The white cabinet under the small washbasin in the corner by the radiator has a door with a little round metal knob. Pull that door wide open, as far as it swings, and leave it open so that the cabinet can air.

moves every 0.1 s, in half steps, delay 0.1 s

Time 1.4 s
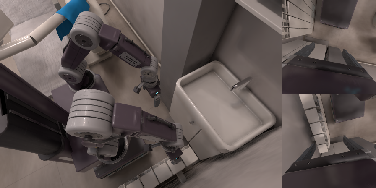C563 R514689280500600500451500587110e468576281 L498697349500600500451500587110e450588357

R498498500 L498498500
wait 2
R500500504498500500486 L498498504
R507506516494500496500 L489484519
R516512529490498493477 L478466537
R523518543483494489500 L466446560
R529522550479492485487 L459434573
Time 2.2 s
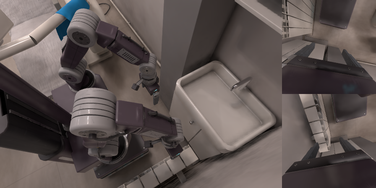C563 R516690283502600496451504587082e470577283 L496693352500600500451500587110e446586359

R531524554481490483500 L455428579
R529522554483490481486 L453428581
R527522552485490479500 L453426581
R525522552487488477500 L453426581
R525524552488488477500 L455428581
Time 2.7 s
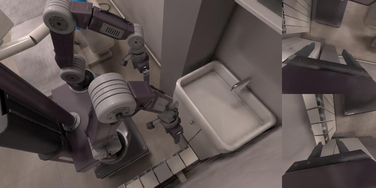C563 R524697296518596479446528580055e478580294 L485675372501600499451501587110e428578366

R525524550490488477500 L455428579
R525524549492488476500 L455426579
R525526549494488474500 L455426581
R525528551496488472500 L455428581
R525530551496488470500 L455428579
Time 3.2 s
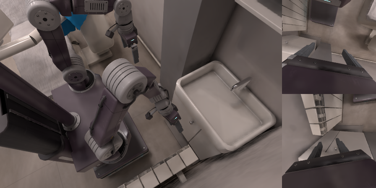C563 R530704309540587473446547570055e483587309 L473656393501600499451501587110e416575367

R525532549500490470500 L457432575
R525532545504490472500 L460436569
R518528535504492476500 L467448556
R512522525505494482500 L477462542
R507512514505496490500 L487480521
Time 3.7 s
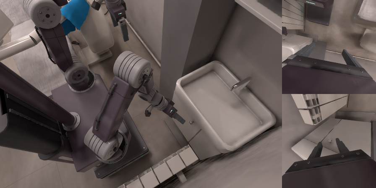C563 R536712322563574477453560565055e486599326 L463639412501600499451501587110e415575370

L494492506
hold
hold
hold
hold
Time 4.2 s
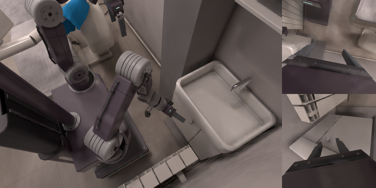C563 R537714324566572480454560565055e486602329 L461637415500600500451500587110e416576371

R500498498
R500496496 L500498498
hold
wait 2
R526524494495500490494
R552548491493500480489
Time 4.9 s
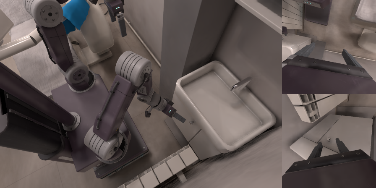C563 R537714323566572480454560565055e486602328 L461637415500600500451500587110e416576371

R567558490492498474500
R567552488492498474495
R551540487497498482500
R533524490499500492500
R520512493 L498498496
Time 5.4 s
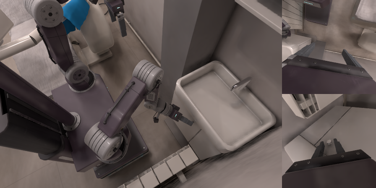C563 R552726321578558476466572561039e497624335 L462637415500600500451500587110e416576371

R512506497
hold
hold
hold
R500498498500500500461
hold
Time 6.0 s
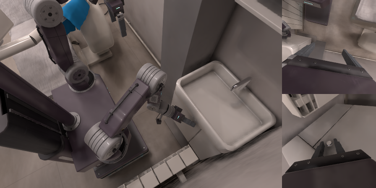C563 R555728320579557476466572561039e500626334 L461637414500600500451500587110e416576371

hold
hold
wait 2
R492498495500504500500
R483498491500510500500
R471498488502516500500
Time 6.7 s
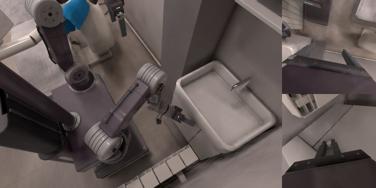C563 R555729320578557475467572561023e499626334 L462637414500600500451500587110e416576371

R459498485502522500500
R447498483502530500500
R437498484504536500500
R433498488506536502500
R433498492508536501500
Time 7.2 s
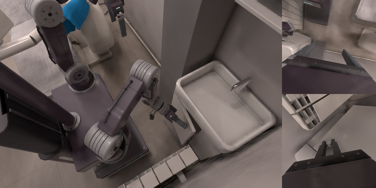C563 R543729316570557458482572567023e492626340 L461637414500600500451500587110e416576370

R432498498510538501500
R430498502512538499500
R432498508512536499500
R433498512512536499500
R435498518514536499500
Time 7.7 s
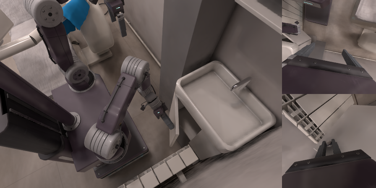C563 R525729316552560439507568573023e484626344 L461637415500600500451500587110e416576370

R437498522514538497500
R440498526512538495500
R440498530512538495500
R442498536512536493500
R446498537512536493500
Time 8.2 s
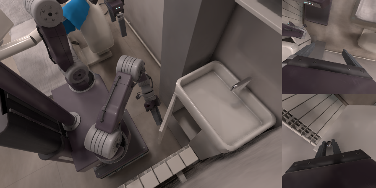C563 R508729322529564429534563570024e479627347 L461637415500600500451500587110e416576371

R449498541512538493500
R453498543510538493500
R462498540508532494500
R472498532506524494500
R485498519506514496500
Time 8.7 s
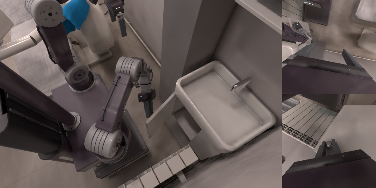C563 R495729333508567426558557558024e478631348 L461637415500600500451500587110e416576370

hold
hold
hold
R500498500502500498500
R496498504502504498500
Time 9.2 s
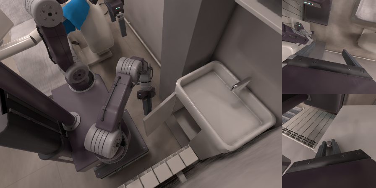C563 R493729335503568427562556555023e478632348 L461637415500600500451500587110e416576370

R495498508502506496500
R493498510502506496500
R493498510502508496500
R493498510504508498500
R500498498500500500500
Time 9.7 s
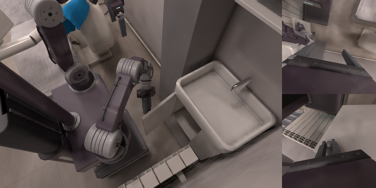C563 R492729337501568426565556552023e478634349 L462637414500600500451500587110e416576371

R500498498500498500500
hold
hold
hold
hold
R500498500502498500512
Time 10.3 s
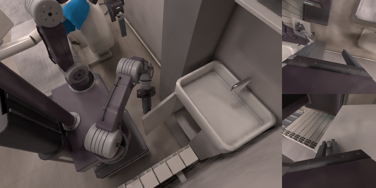C563 R492729337501568427565555552023e478633349 L461637415500600500451500587110e416576371

hold
hold
hold
R500498498502500498531
R495492510
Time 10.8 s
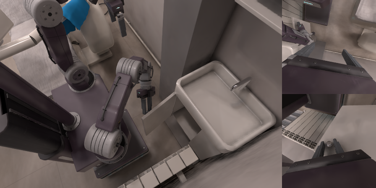C563 R492729337501568427565555553050e478633349 L461637415500600500451500587110e416576371

R486484529500500500500
R477476552
R470468570
R468468570
R472472560
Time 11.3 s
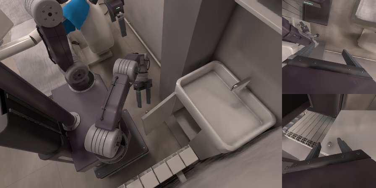C563 R487723350502569427565554553066e473636350 L461637415500600500451500587110e416576371

R482482537
hold
hold
hold
R500498498
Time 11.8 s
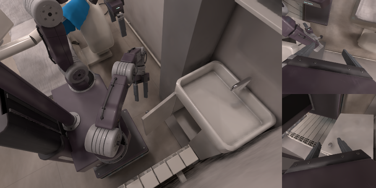C563 R484720356501568427565555553066e470642352 L461637415500600500451500587110e416576370

hold
hold
hold
hold
hold
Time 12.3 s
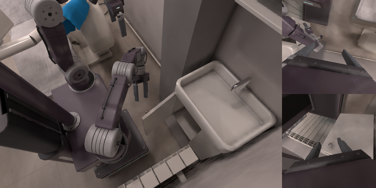C563 R484720356501568427565555553066e470642352 L461637415500600500451500587110e416576371

done
